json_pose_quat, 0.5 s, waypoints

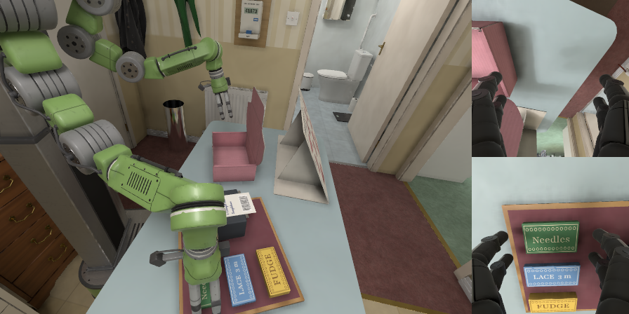R 407 -478 48, -1 1 -100, -12 99 1, 115, tips 19 -65 146, 18 66 147, -18 65 147, -18 -65 146. L 499 220 139, 26 0 -96, 0 100 0, 126, tips 19 74 146, 18 -74 147, -18 -74 147, -18 74 147. Base. Camera 428 -687 553, 12 79 -61, 99 -10 6
{"right": {"position": [0.407, -0.478, 0.048], "rotation": [0.002, 0.058, -0.998, -0.005], "gripper": 0.115, "thumb": [0.019, -0.065, 0.146], "index": [0.018, 0.066, 0.147], "middle": [-0.018, 0.065, 0.147], "ring": [-0.018, -0.065, 0.146]}, "left": {"position": [0.499, 0.220, 0.139], "rotation": [0.133, 0.002, 0.991, -0.001], "gripper": 0.126, "thumb": [0.019, 0.074, 0.146], "index": [0.018, -0.074, 0.147], "middle": [-0.018, -0.074, 0.147], "ring": [-0.018, 0.074, 0.147]}, "base": [0.000, 0.000, 0.000]}

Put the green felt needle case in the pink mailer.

{"right": {"position": [0.405, -0.479, 0.021], "rotation": [0.000, 0.058, -0.998, -0.003], "gripper": 0.099, "thumb": [0.019, -0.060, 0.148], "index": [0.018, 0.058, 0.147], "middle": [-0.018, 0.058, 0.148], "ring": [-0.018, -0.057, 0.147]}, "left": {"thumb": [0.018, 0.074, 0.146]}}
